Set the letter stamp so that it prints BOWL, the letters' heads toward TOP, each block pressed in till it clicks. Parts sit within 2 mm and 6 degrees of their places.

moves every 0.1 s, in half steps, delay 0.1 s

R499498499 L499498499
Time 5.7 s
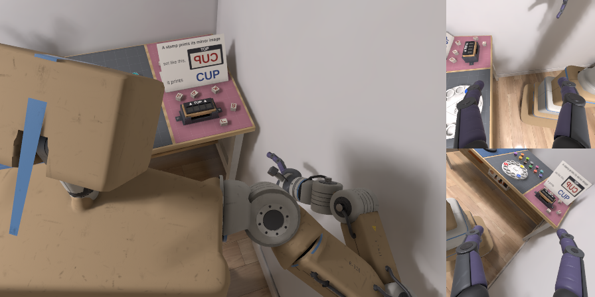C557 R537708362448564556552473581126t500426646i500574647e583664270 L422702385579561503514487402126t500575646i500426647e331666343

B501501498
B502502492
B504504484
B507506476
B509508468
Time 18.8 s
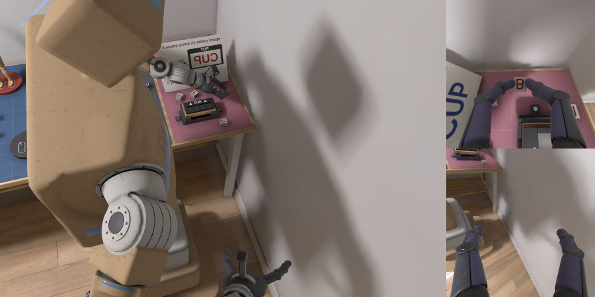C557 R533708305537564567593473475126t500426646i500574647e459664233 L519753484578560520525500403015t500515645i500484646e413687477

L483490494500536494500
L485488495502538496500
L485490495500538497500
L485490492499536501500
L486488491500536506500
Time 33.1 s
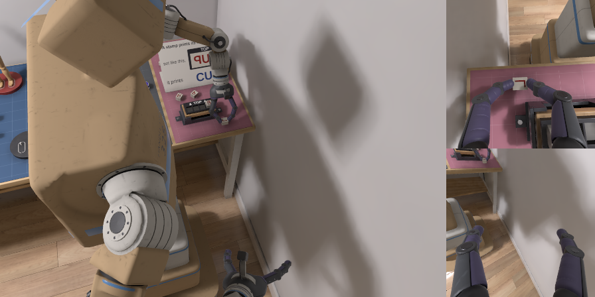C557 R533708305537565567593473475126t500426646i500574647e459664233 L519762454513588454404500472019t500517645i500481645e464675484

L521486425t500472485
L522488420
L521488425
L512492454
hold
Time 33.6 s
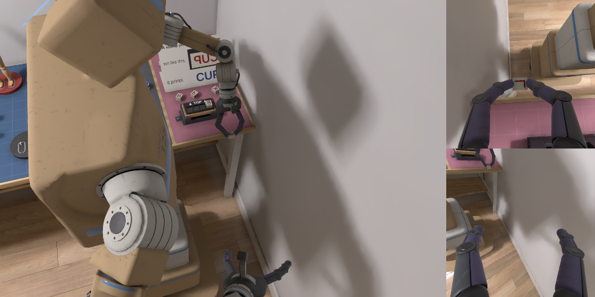C557 R533708305537565567593473475126t500426646i500574647e459664233 L525759435513588454404500472019t500517645i500481645e468678478

hold
L497496503
hold
B499500500
B492504499
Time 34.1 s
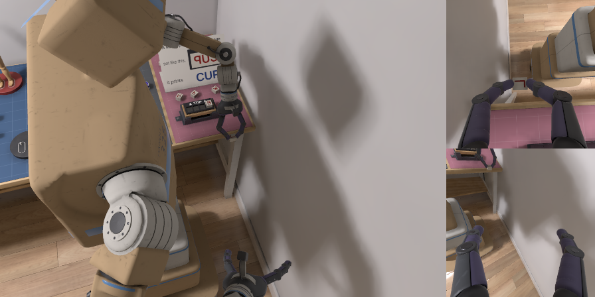C557 R533708305537565567593473475126t500426646i500574647e459664233 L526759434513588454404500472019t500517645i500481645e468678478

L497498500 B479510499
B465516499
B455520499
B453522498
B456520498
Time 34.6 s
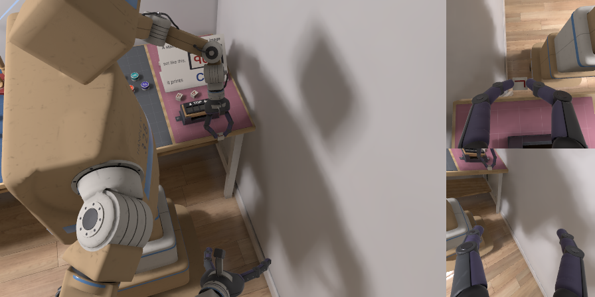C557 R517708307537565567593473475126t500426646i500574647e442664235 L511759436513588454404500473019t500517645i500481645e452679480

B465516499
B479510500
hold
hold
hold
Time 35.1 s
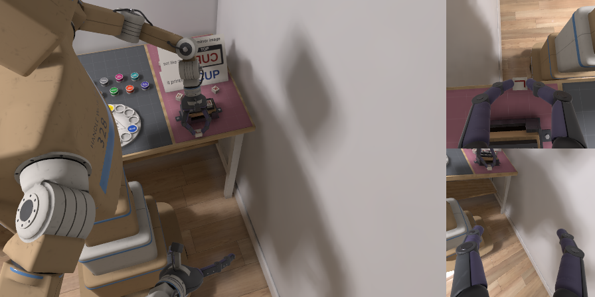C557 R499707309538564567593472474126t500426646i500574647e427664237 L493759438513588453404500473019t500517645i500481645e437678482

hold
hold
hold
hold
hold
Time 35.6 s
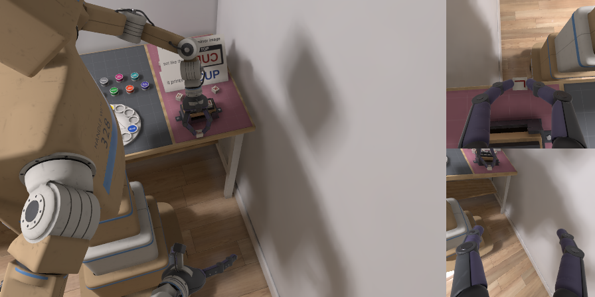C557 R500708309537564567593473474126t500426646i500574647e426664237 L494759438513588454404500473019t500517645i500481645e437678482

hold
hold
L496466504500494500500
L494436508500486500500
L489432515500476500500
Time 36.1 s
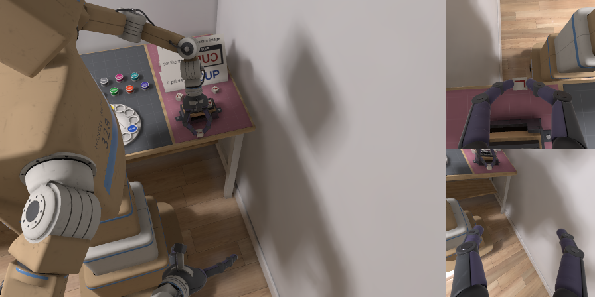C557 R501708309537564567593473474126t500426646i500574647e426664237 L494757438514588454404500471019t500517645i500481645e436678483

L488442519500468500500
L488458522499464499500
L488470522499462499500
L486478521499462501500
L488484519499462501500
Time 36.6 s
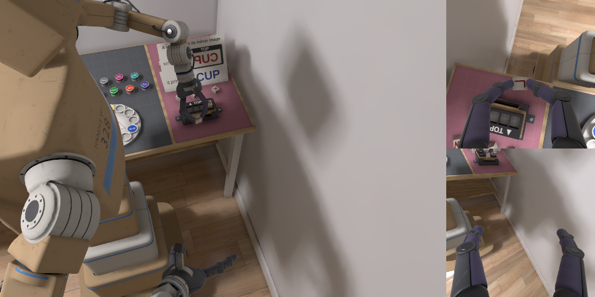C557 R501708309537564567593473474126t500426646i500574647e426664237 L492743443527588460417500444019t500517645i500481645e424676492

L489488521499460499500
L488492519500462500500
L488494519500462500500
L489496521500462500500
L488498519500462500500
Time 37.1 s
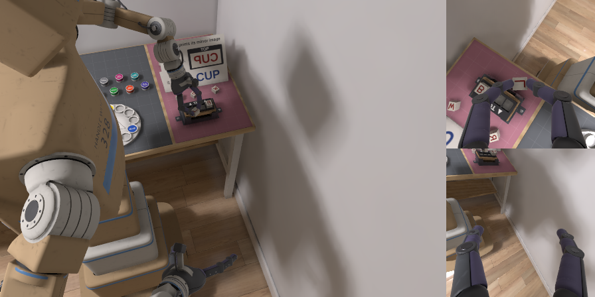C557 R501708309537565567593473474126t500426646i500574647e426664237 L490741449539588472443500418019t500517645i500481645e415676494

L488498519500462497500
L489498518501464499500
L491500517500464500500e474552462
L492500518500462500500e463598415
L489504521500462500500e469604388
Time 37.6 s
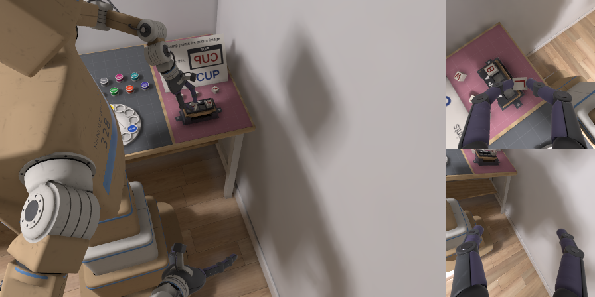C557 R501708309537565567593473474126t500426646i500574647e426664237 L488740455547587487475499403019t500517645i500481645e408681492

L486508521500460500500e479588384
L486510521501460501500e489560402
L488514519503462500500e485534427
L491516517503466500500e478522449
L492518512501472501500e474516462
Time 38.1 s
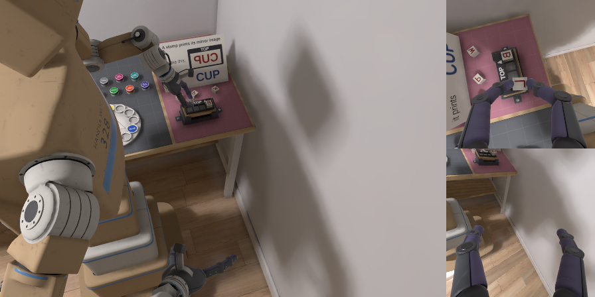C557 R501708309537565567593473474126t500426646i500574647e427664237 L485743461548587504511499401019t500517645i500481645e401700467

L492518510500478500500e470506479
L494520505500486500500e467498500
L494520505501494499500e471494513
L496512504501498499500e481496509
Le490500498
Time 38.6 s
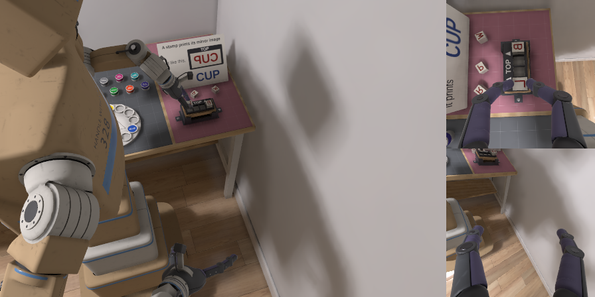C557 R501708309537564567593473474126t500426646i500574647e427664237 L484749464546588513529499404019t500517645i500481645e394702462

hold
Le496502490
hold
hold
L499498501
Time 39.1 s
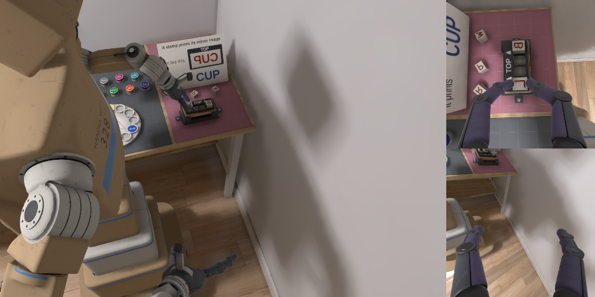C557 R501708309537564567593473474126t500426646i500574647e427664237 L484750464546588513529499404019t500517645i500481645e393702461

hold
hold
hold
L497498503
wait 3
L500506500500498500500
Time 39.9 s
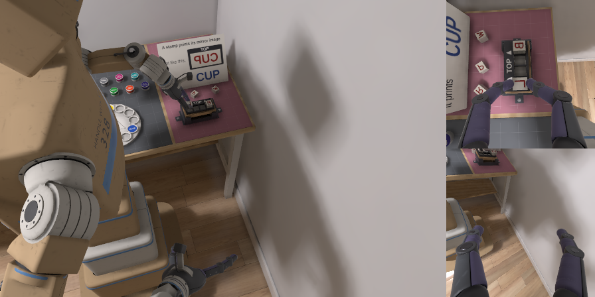C557 R501708309537564567593473474126t500426646i500574647e427664237 L484750464546588514529500404019t500517645i500481645e393702461

L501512501
L499510501
L497506500
L497506500
L499506501
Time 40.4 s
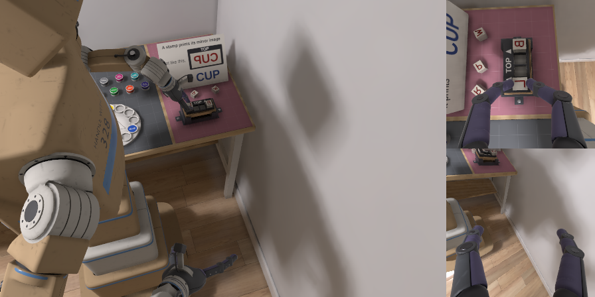C557 R501708309537564567593473474126t500426646i500574647e427664237 L484752464546588514530500405019t500517645i500481645e392701463

L499504501
L499502501
hold
hold
L497498500
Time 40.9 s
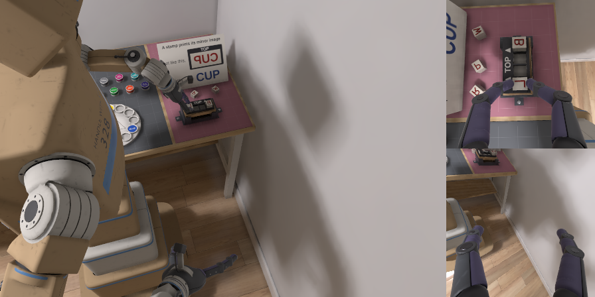C557 R501708309537564567593473474126t500426646i500574647e427664237 L484754464546588514530500405019t500517645i500481645e392700464

hold
Lt500468481i500547468
L499504501t500465478i500550463
L499508501t500464478i500550462
L497512500i500551462
L496518501
L496524501
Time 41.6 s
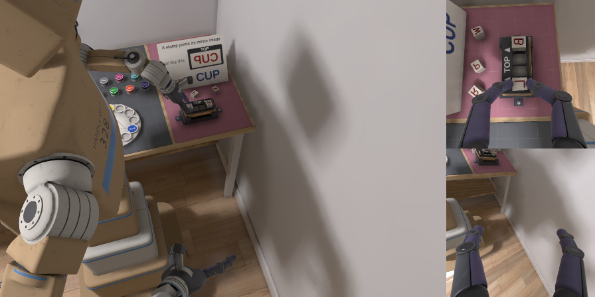C557 R500708309537564567593473474126t500426646i500574647e427664237 L485754464547587514530500405018t500516644i500481645e392700466

L497530503
L497532503
hold
L496522504t500465478i500551464
L497510503
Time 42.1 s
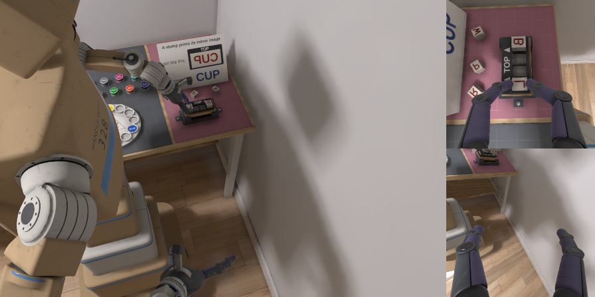C557 R500708308538564567593473474126t500426646i500574647e427664237 L485755464548586515530499405018t500516644i500481645e391699466

L496500501
L497492503
L497492503
L497492500
hold
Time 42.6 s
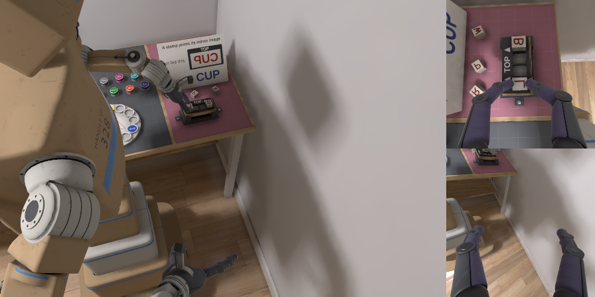C557 R501708309537565567593473474126t500426646i500574647e427664237 L484754464546588514530500405019t500516644i500481645e392701464

hold
L497496500
hold
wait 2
L497500500
L497502500t500472485i500542475
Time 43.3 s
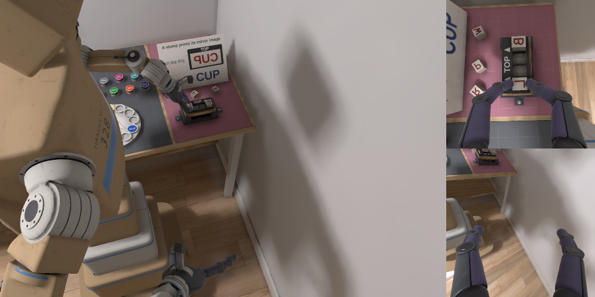C557 R501708309537564567593473474126t500426646i500574647e427664237 L484754464546588514530500405019t500516644i500481645e392701464

L497502500t500490496i500516494
Lt500501500i500499500
Lt500503500i500497500
Lt500504500i500496500
Lt500507500i500494500
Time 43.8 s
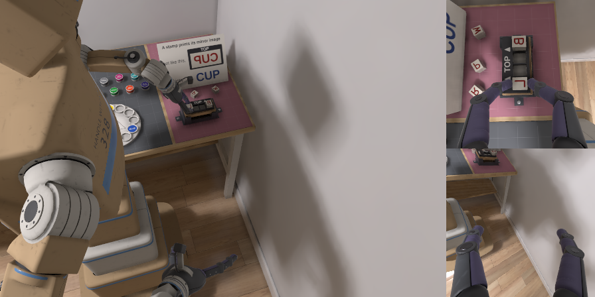C557 R501708309537564567593473474126t500426646i500574647e427664237 L484754464546588514530500405025t500520645i500478646e392700464

Lt500507501i500495501
hold
hold
hold
L499482501
L496466498
